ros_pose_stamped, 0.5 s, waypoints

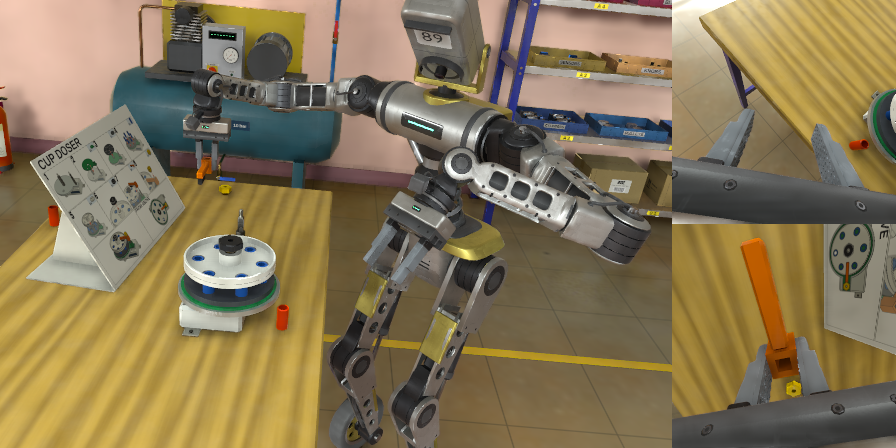R 370 -459 157, 0 0 -100, 73 -68 0, 24. L 479 260 242, 67 -6 -74, -8 -100 0, 60. Base. Camera 1194 853 761, -63 -64 -44, -74 67 9
right_pose: {position: {x: 0.3703, y: -0.4589, z: 0.1568}, orientation: {x: 0.917, y: 0.398, z: -0.002, w: 0.000}}
right_gripper: {position: 0.0244}
left_pose: {position: {x: 0.4787, y: 0.2598, z: 0.2419}, orientation: {x: 0.932, y: -0.040, z: 0.359, w: 0.014}}
left_gripper: {position: 0.0603}
base: {forward: 0.0000, left: 0.0000, turn_left: 0.000}

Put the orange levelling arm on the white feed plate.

right_pose: {position: {x: 0.4495, y: -0.2866, z: 0.1881}, orientation: {x: 0.917, y: 0.398, z: -0.001, w: 0.001}}
right_gripper: {position: 0.0003}
left_pose: {position: {x: 0.4790, y: 0.2602, z: 0.2414}, orientation: {x: 0.933, y: -0.040, z: 0.359, w: 0.015}}
base: {forward: -0.0002, left: 0.0000, turn_left: 0.000}
